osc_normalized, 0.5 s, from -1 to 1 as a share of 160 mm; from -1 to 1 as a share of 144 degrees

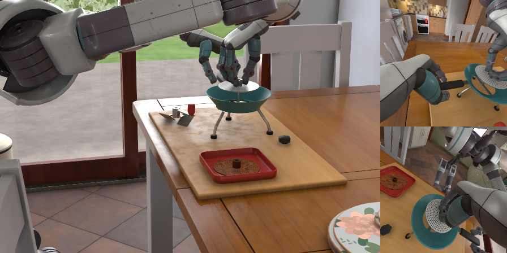R 669 -263 945, 0 0 -100, -93 36 0, 7, tips 21 45 152, 34 73 154, 9 73 153. L 742 -99 902, -25 -56 -79, -91 41 0, 30, tips 21 -33 153, 30 -83 155, 6 -83 154. Camera -465 -1500 1406, 58 74 -34, 79 -61 1

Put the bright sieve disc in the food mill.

[0.001, -0.001, -0.067, 0.000, 0.000, 0.000, 1.00, 0.000, 0.000, 0.000, 0.000, 0.000, 0.000, 0.000, 0.000, 0.000, 0.000, 0.000, 0.000, 0.000, 0.000, 0.000, 0.50, 0.000, 0.000, 0.000, 0.000, 0.000, 0.000, 0.000, 0.000, 0.000]
